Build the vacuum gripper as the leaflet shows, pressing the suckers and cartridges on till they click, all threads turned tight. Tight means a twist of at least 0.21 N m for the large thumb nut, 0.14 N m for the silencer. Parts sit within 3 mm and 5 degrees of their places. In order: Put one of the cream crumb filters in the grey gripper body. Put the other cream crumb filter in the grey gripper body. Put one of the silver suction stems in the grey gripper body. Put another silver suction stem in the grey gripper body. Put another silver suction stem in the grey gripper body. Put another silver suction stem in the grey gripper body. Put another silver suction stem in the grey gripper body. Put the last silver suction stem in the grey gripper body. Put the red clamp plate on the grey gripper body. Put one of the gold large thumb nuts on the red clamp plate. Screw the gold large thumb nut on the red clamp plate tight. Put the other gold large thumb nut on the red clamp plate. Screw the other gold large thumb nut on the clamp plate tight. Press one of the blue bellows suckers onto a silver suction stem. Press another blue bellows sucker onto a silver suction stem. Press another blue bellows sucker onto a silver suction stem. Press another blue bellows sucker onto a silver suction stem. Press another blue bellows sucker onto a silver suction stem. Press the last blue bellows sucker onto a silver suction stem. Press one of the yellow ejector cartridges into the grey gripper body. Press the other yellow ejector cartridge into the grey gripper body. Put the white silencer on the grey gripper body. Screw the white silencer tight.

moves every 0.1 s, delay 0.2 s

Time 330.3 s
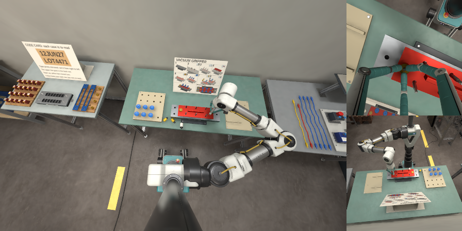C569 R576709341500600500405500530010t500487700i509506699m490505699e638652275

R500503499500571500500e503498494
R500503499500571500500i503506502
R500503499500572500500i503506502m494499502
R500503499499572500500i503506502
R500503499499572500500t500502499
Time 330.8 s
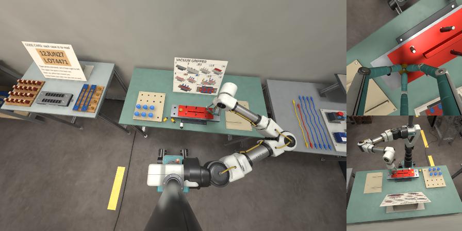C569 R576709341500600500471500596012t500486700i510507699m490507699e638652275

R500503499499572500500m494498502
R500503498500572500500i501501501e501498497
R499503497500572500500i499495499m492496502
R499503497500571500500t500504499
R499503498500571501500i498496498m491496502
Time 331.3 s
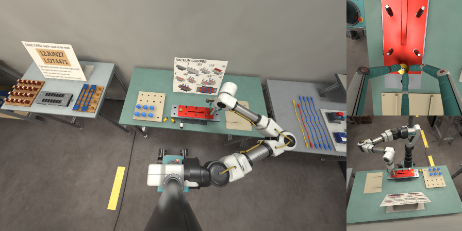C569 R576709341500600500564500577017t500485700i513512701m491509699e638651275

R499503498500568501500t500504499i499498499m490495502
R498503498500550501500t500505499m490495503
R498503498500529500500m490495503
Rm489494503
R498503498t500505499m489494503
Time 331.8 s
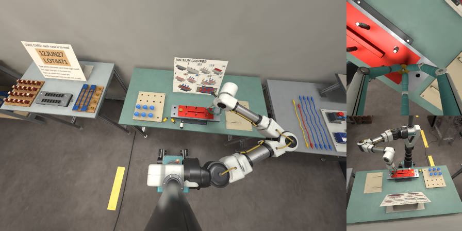C569 R576708340500600500600500496013t500486700i511506699m491508699e638650274

hold
Rm489495503
R499501498t500498499i505503500m483499503
R499497498t500491498i510506500m477503502
R498496498500489500500t500489499m475505502
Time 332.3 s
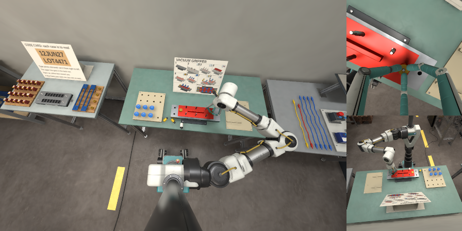C569 R576708340500600500599500486012t500487700i511506699m490506699e638650275

R498496498500467500500t500491500m485507501e501496497
R499496498500446500500m505505499
R499497499500433500500t500499501m512502499
R499499499500428500500
R499499499500426500500
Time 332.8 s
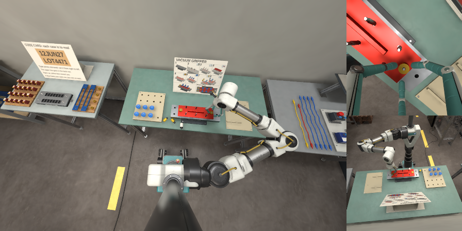C569 R576708340500600500597500523041t500476699i521512699m471512701e638650274

R499499499500425500500m502500499
R499498499500425500500
R499499499500425500500e500500499
R499499499500426500500
R499499499500426500500
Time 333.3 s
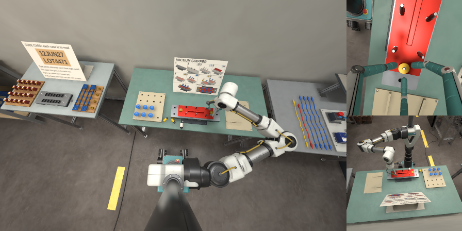C569 R576707340500600500530500595036t500475700i521512699m479512699e638651274

R499499499500426500500
R499499499500438500500
R499499499500460499500
hold
hold
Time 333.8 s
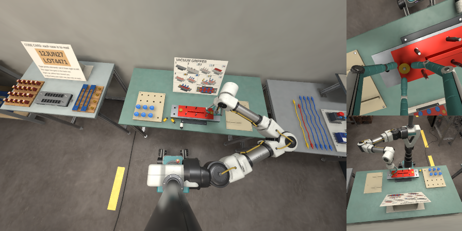C569 R576707340499600500438500579036t500475700i521512699m479512699e638651274

R498498499500498500500
hold
hold
R499503499
R499506499
R498510499
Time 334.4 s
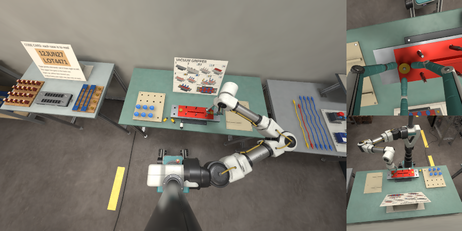C569 R576707340500600500430500572036t500475700i521512699m479512699e638651274

R498509499
R498507498
hold
hold
R499499499t500503500i498499500m502499500
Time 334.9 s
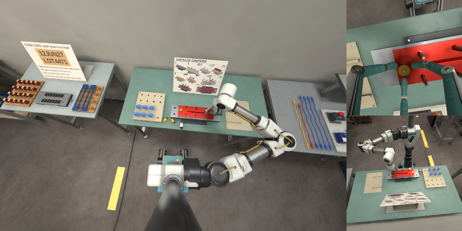C569 R576710340500600500430500572036t500475700i521512699m479512699e638652274

Rt500505500i496498500m504498500
Rt500505500
Rt500505500i496498500m504498500
Rt500504500i496498500m504498500
Rt500506498i493496498m506496498
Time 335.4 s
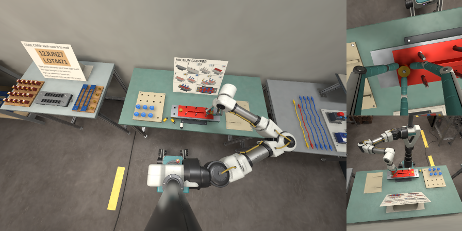C569 R576711339500600500430500572028t500480700i518510699m482510699e638653274

Rt500511496i486492495m514492495
Rt500516494i480488492m520488492
hold
R499498499500503500500i481489492
R498498499500506500500
R498498499500511500500e501497497
R498498499500516500500t500513495i483491493m516489493
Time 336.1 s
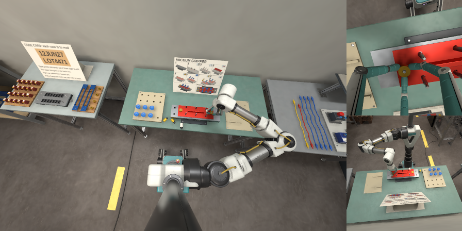C569 R576711339500600500431500572022t500483699i515508699m485509699e638653274

R498498499500520500500t500515495i480491492m518487492
R498498499500523500500t500517494i477491491m519485491
R499498499500524500500t500518494i476491491m520483491
R499498499500525500500i476493491m519481491
R499498499500525500500i475495491m518480490
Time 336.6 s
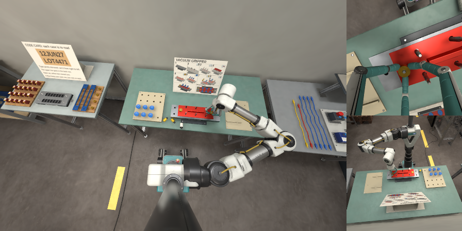C569 R575712340500600500448500585022t500483699i516506699m486511699e638653275

R499498500500525499500i474497491m517478490
R499498500500523499500
R499498499500521500500i473498491m516478491
R499498499501517500500m515477491
R499498499501513500500
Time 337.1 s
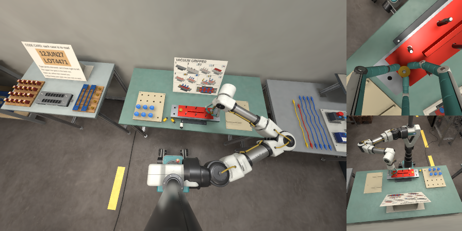C569 R576712340500600499479501598021t500483698i516505699m487512698e638653275

Ri473500491m515475490
R500498499500504500500
Ri474502491m515473490
hold
Rm514472489
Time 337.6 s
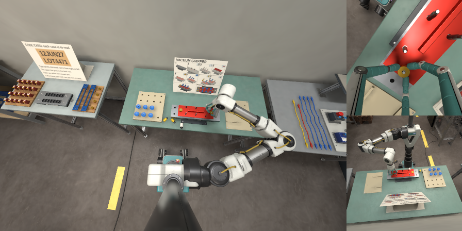C569 R575712340500600500495500600021t500483698i514505698m486512699e638653275

R501499499
Rt500509497i488499496m510489495
Rt500501500i500499500m502501500
Rt500499500i501500500m501502500
Rt500498500i501501500m499501500
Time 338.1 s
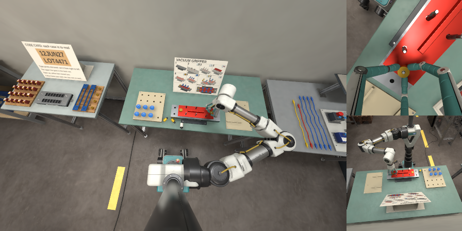C569 R576712340499600500496500600021t500483699i514507698m484511699e638653274

Rt500498500i500502500m498501500
Rt500498500i501502500m497501500
Rt500497500i501502500m497501500
Rt500498500i501502499
hold
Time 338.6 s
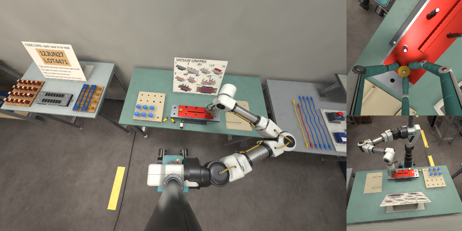C569 R576712340500600500496500600028t500479699i518507699m483514699e638653274

Rt500501500
R498498499500489500500t500499500i502501501m499499500
R498498499500470500500i502502501m498499500
R498498499500452500500m498499500e501498498
R499499499500440500500m499499500
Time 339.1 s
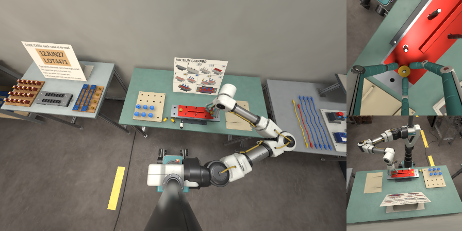C569 R576712340500600500491500600032t500477699i519510699m481514699e638653274

R499499499500447500500t500499500i501501500
R499499499500465500500
hold
hold
Rt500504500i496499500m503497500
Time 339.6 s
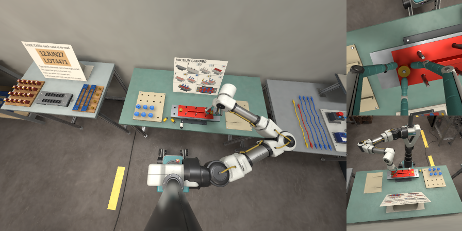C569 R576712340500600500432500574035t500476699i521512699m479513699e638653274

Rt500509500
Rt500504500i497498500m503498500
Rt500504500i497498500m504498500
Rt500498500i497498500
Rm504498500
Rt500505499i495497499m506497499
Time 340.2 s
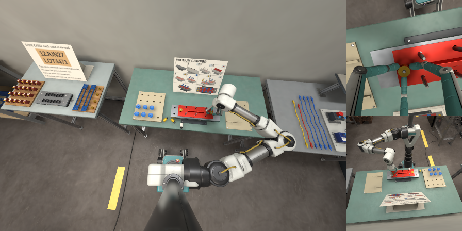C569 R576712340500600500430500572025t500481699i517510699m483510699e638653275

Rt500517495i482490493m519489493
Rt500527490i470483486m531482485
Rt500528489i466481483m535480482
R499498499500501500500t500520493i475486489m526485488
R498498499500504500500t500518494i476487490m524485489
R498498499500509499500
R498498499501513499500
R498498499501518500500t500519493i473487488m525484488
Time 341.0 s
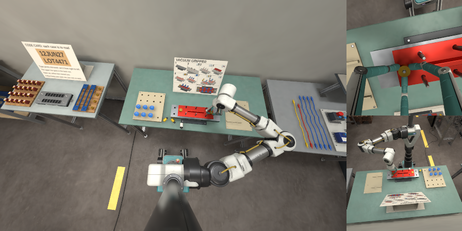C569 R576712340499600499432500573021t500483698i515508699m486509699e638653274

R498498499500521500500t500522492i469486486m528481486
R498498499500524500500t500525490i465485484m530478484
R498498499500525500500t500527490i463485483m530476483
R499498499500525500500i463487483m530474483
R499498500500525500500t500523491i466492486m526474485
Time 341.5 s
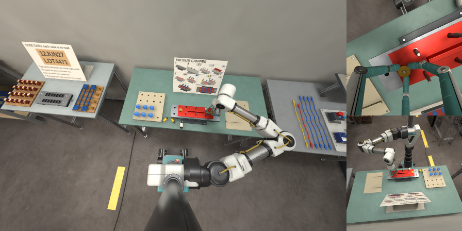C569 R575712340500600500453500589021t500483698i516505698m488512699e638653275

R499498500500524500500t500526490i462492484m528470483
R499498500500522500500i461494484m526468483
R500498500500519500500i461496484m525466483
R500498500500515500500i460498484m523464483
R501498500501511499500i461500484m523462482
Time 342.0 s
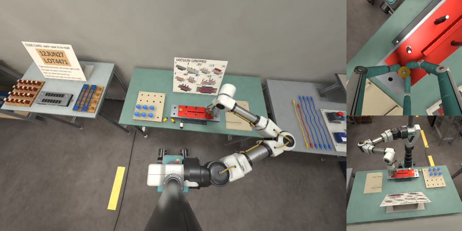C569 R575712340500600500484500599020t500484698i516501698m490515698e638653275

Ri463503485m522461482
Ri464504486m522460482
R503498499500501500500i466499486m522460482
Ri467497486m521459482
hold
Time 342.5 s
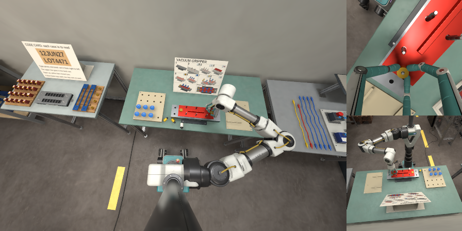C569 R576712340500600500496500600019t500483698i511507698m489514699e639653275

Rt500520492i475497490m521470486
Rt500507498i491499497m507490497
Rt500499500i500501500m500501500
Rt500499500i500501500m498501500
Rt500499500i500501500m497500500
Rt500498500i499502500m497500500
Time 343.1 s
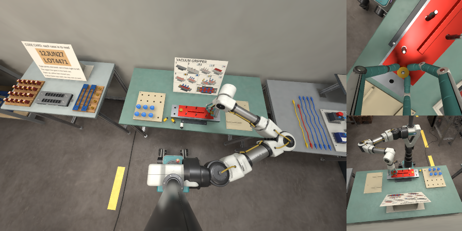C569 R576712340499600500496500600022t500482698i513507698m489516699e639653274

Rt500497500i500502499m496501500
Rt500497500i499503499m497501500
Rt500499500
Rt500501500i498501499
R498499499500497500500i498500499e501497498
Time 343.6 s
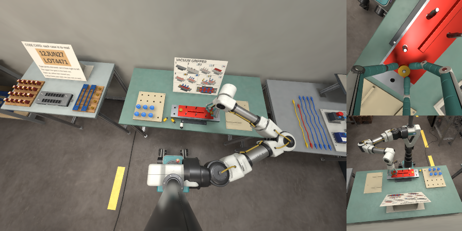C569 R576712340500600500496500600030t500478698i517509699m484517699e638653274

R498499499500480500500e501497498
R499499499500460500500
R499498498500444500500i499499500
R499498498500441500500i500498500
R499498499500456500500
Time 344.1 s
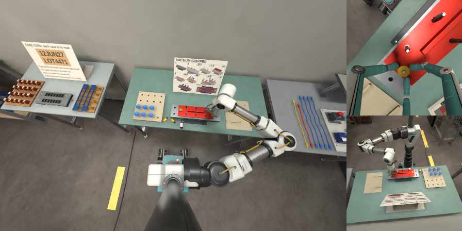C569 R576712340500600500479500598029t500479698i515511698m483517699e638652274

R499499499500475499500
Ri499498500
Rt500500501i503500501m499494500
R499499499500499500500t500502501i503501501m501492500
Rt500503501i503501501
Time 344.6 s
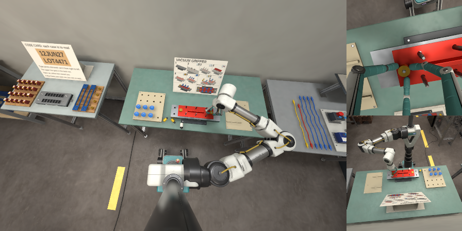C569 R576711340500600500431500572030t500479698i516510698m483517699e638653275

Rt500504500m503497500
Rt500501500i500500501m500499500
Rt500508497i489494497m510494497
Rt500513495i483490494m516490494
hold
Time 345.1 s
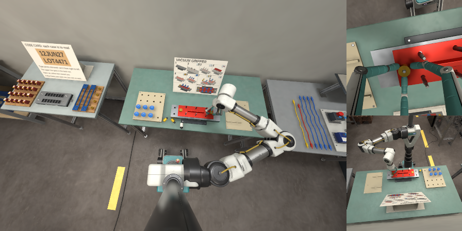C569 R576711340500600500430500572027t500481700i519511700m484510699e638653275

Rt500514495i484491493m519489492
R498498499500503500500t500517494i480489492m522487490
R498498499500506500500t500518493i479488491m523485489
R498498499500511500500t500518494
R498498499501516500500t500519493i477488490m524484489
R498498499501520500500t500522492i473486488m527482487
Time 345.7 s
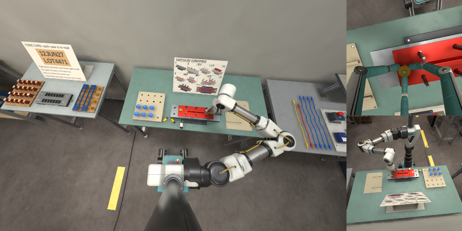C569 R576712340500600500433500574021t500483698i516508698m486509698e638653274

R498498499500523500500t500525491i469486486m530479485
R498498499500524500500t500526490i466486485m530477484
R497498499500525500500i465488485m528475484e501497498
R497498498500525500500i463490484m526473484
R498497499500525500500
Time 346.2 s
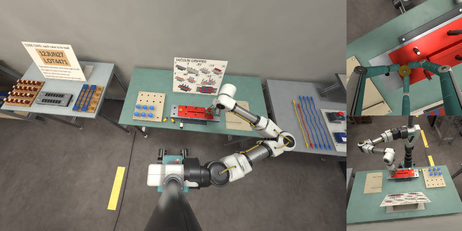C569 R576712340500600500456500590021t500483698i518504698m490512698e637653274

R499498499500524500500t500523491i468496488m522471485
R499498499500521500500t500526490i465496486m524467483
R499498499500517500500i464498486m523465483
R499497500500513500500i464500487m522463483
Ri464502486m521461482
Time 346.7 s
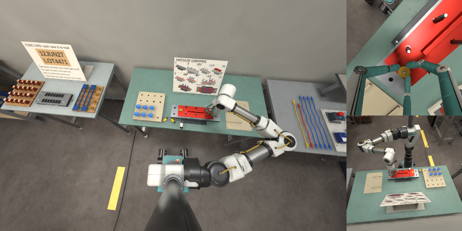C569 R575712340500600500487500599020t500484698i516501697m491515698e638652274

Ri464503487m520459482
Ri467506488m521458482
Ri467507489m521457482
Ri472498489m521458481
Ri478492490
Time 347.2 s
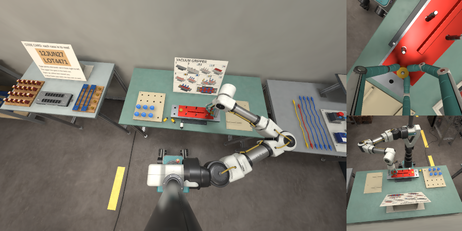C569 R575711340500600500495500600019t500483698i510508697m488514699e638652274

Rt500514496i489496496m514479492
R503498498500502499500t500501500i500499500m500500501
Rt500499500i500501500m499501500
Rt500499500i500501500m498500500
Rt500498499i499501499m497499499
hold
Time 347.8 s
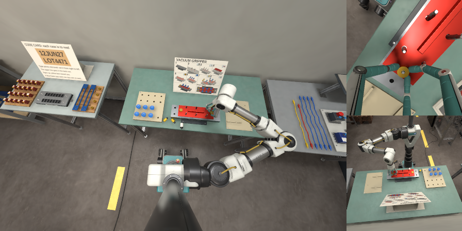C569 R576711340500600500496500600023t500481699i511512698m488516699e639652274

Rm499500500
Rt500501500i496500498
R499495499i495500498
R499487499
R497478500i494500498
R494470500500501500500i494500498
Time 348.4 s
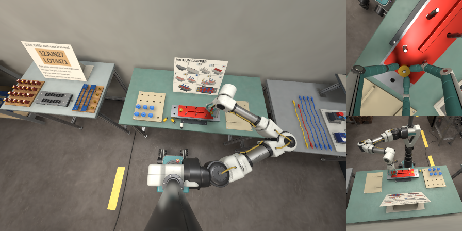C569 R576711340500600500496500600026t500480698i513513698m485515699e638652274

R484468501500502500500t500494501i509503502m493502501
R469469503500505500500t500490501i516504503m489502500
R453474505499507500500t500490501i517503503m489501500e480486537
R440480507499509500500i510501502
R433486508500511500500i505500501
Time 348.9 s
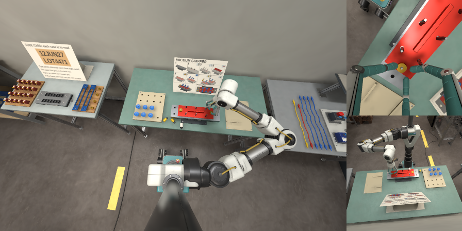C569 R572701341500600501499499600036t500475699i516515698m480516699e636649279

R430493508500511500500
R429497509500512500500
R428500509500511500500
R428501509500511501500
R428503508501511501500e453494541
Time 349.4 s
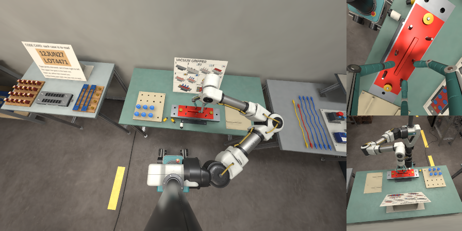C569 R547696344501600500513500599049t500469699i526516700m473516699e622645299

R429505508501512501500
R429506508501512500500
R429507509500511500500
R429509509500511501500
R429510509501511501500
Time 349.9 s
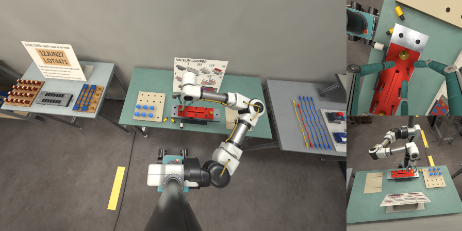C569 R519698348500600500529500596049t500469699i526516700m473516699e602642317

R430512508501511501500
R430513508501511500500
R430514508501511500500e439503517
R431516508501511500500e438504514
R432517508501511501500e440505510
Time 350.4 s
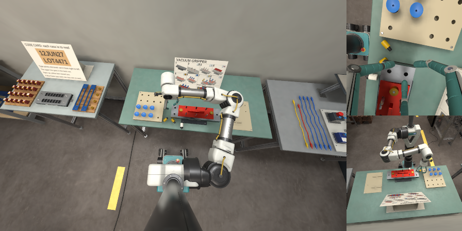C569 R491702352500600499543500590049t500469699i526516700m473516699e578643329

R435519507501511501500
R440522507501510501500
R450522505501508501500
R465521504
R479516502501503500500
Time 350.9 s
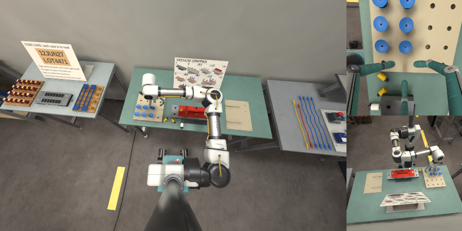C569 R465710356501600499557500582049t500469699i526516700m473516699e553645333

R490510500
hold
hold
hold
hold
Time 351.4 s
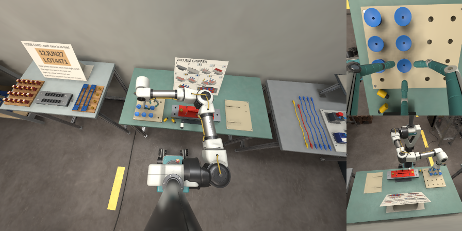C569 R456716357501600500561500580049t500469699i526516700m473516699e544648333

hold
hold
R500500500
hold
hold
R499499499
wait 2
R499504498
R499511498
R499518498
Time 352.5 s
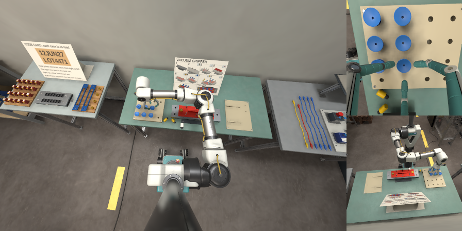C569 R456716357500600500561500580049t500469699i526516700m473516699e544649333

R499522498
R498520498
R498516498
R499510499
hold
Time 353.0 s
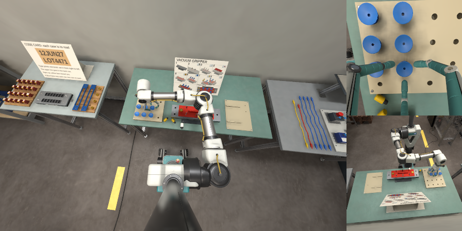C569 R456723357500600500561500580049t500469699i526516700m473516699e544652333

hold
Rt500502500i498498500m501498500
Rt500507500i493495500m506496500
Rt500511500i490494500m509494500
Rt500511500i491495500m510494500
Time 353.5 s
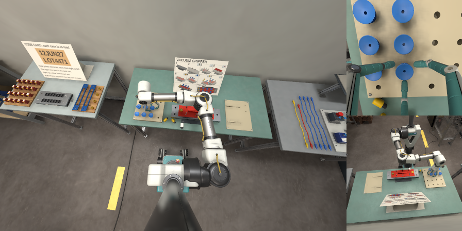C569 R456726357500600500561500580048t500470699i526516700m473516699e544654333

Rt500504500i496497500m503498500
Rt500502499i495497498m504498499
Rt500507497i488493495m511494496
Rt500513496i482490493m517490494
Rt500513496m517490494
